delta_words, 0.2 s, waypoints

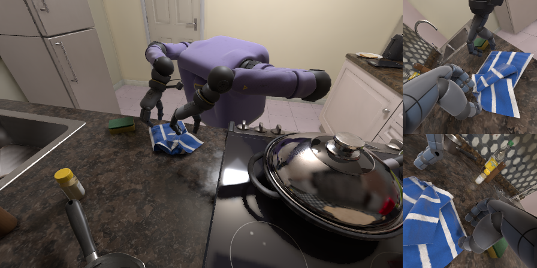R -177 392 595, 1 100 3, -59 3 -81, 35, tips 17 15 106, 26 66 106, 7 66 106. L -45 357 486, 0 100 0, 100 0 -1, 36, tips 16 -14 105, 26 -66 107, 7 -66 107. Camera 430, 1 61 79, 100 -1 0

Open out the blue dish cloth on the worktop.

R right 17 up 2 ccw 7 open 1t500500500i500501500m500501500 L right 17 down 4 away 2 ccw 9 open 1t500501500i500499500m500500500
